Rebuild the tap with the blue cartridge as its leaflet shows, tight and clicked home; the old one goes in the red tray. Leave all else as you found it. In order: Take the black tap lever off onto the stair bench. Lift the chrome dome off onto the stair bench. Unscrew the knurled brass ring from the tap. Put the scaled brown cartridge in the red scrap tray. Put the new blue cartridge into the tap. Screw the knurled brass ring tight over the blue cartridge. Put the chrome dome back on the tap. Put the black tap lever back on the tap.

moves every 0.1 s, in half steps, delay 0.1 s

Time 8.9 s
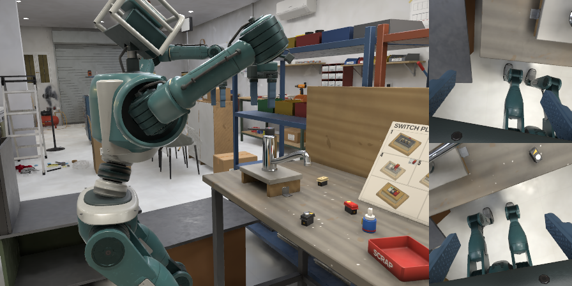C511 R539520510500600501531501405110e529478436 L506528606500600500530500405110e433472626

hold
B503499506
B511495521
B521492539
B528489553
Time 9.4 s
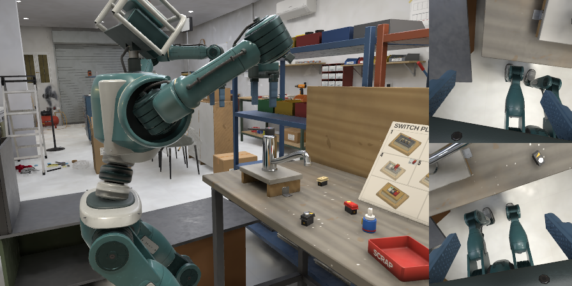C511 R541519514500600501534501406110e533478438 L504528609500600500534500406110e432472626

B530488557
B527489552
B520493537
B510497518
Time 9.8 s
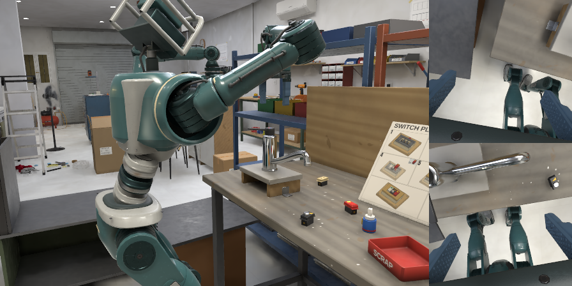C511 R552520530499600501549501413110e555478454 L500528618500600500548500412110e426472623

hold
hold
hold
hold
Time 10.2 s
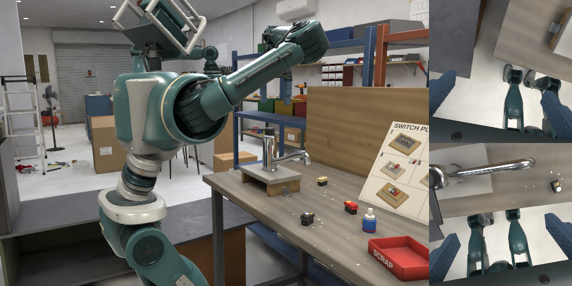C511 R552519532499600501550501413110e559478458 L500528619500600500549500413110e425472623

hold
hold
hold
Le500490493
Le501480484
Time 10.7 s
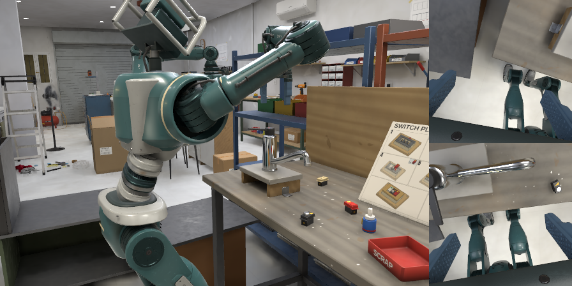C511 R553520532499600501550501413110e559478458 L500528619500600500549500413110e425472623

R500500500500500500460 L500500500500500500460e501474479
R506504494500500500460 L493502503500500500460e494484487
R517510489500500500460 L482506510500500500460e482500498
R531522477500500500460 L461516520500500500462
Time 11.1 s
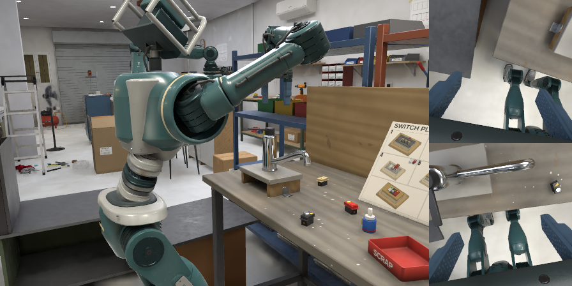C511 R554520531500600501550501413096e559479457 L499528619499600500549500413091e424468620

R547534468500500500467 L441526528
R560540460 L424534536
R564542456 L412540540
R557538461498500499500 L418542535e421578511
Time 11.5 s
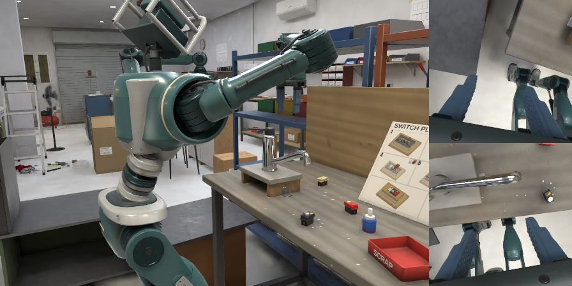C511 R564527524499600501550501413060e561484451 L485534626500600500549500413058e413476623

R544532469 L434538524
R537524476 L445532519
R534522477 L450534515e456558498
R526518481 L450542510e455514478
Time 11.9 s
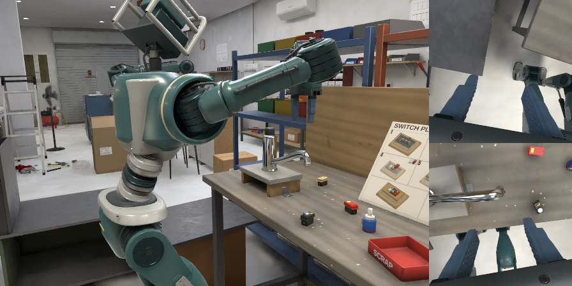C511 R574534518500600500550500413058e562490444 L472542631500600500549500413058e398494625

R520514484 L447548504
R515510488 L448552495
R509506494 L464566474e469486470
L486576452e489502491
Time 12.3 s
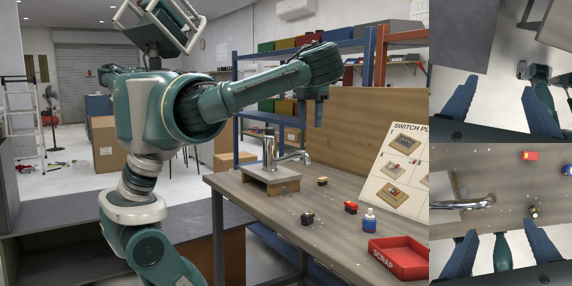C511 R578537515500600500550500413058e562492442 L462553631500600500549500413058e389493618

Re497492501 L524558434e519532526
L553530427e546576558
L564506439e564618570
L558494454e582654561
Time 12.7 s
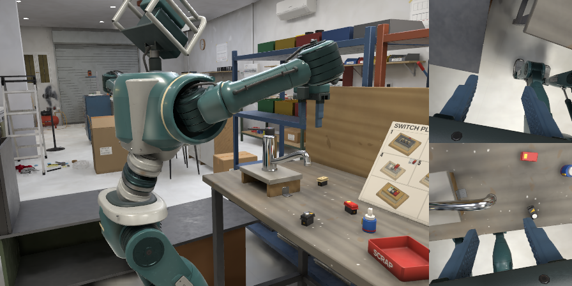C511 R578537514500600500550500413058e562491441 L468563617500600500549500413058e392500623

L553488463e601664547
L557482463499498502500e624640533
L565476463e627576525
L571472460500500500500e616514520
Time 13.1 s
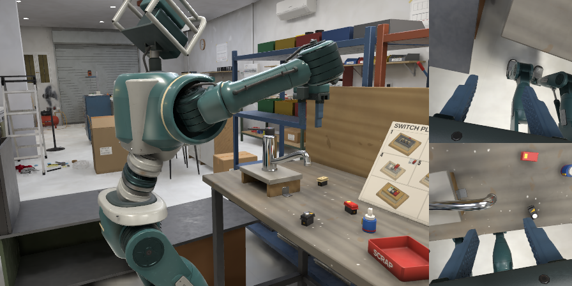C511 R578537515500600500550500413058e562491441 L480559609500600500550500413058e412531633

L577466459e608478518
L583460456e612464511
L589458455e616460502
L592458455e614450491
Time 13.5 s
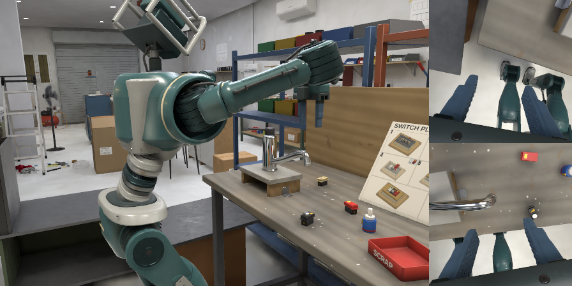C511 R578537515500600500550500413058e562491441 L497552600499600500550501413058e437530637

L593456456e606448483
L593456456e603458474
R500500500 L593458456e602466464
Re500500500 L593458456e594462459
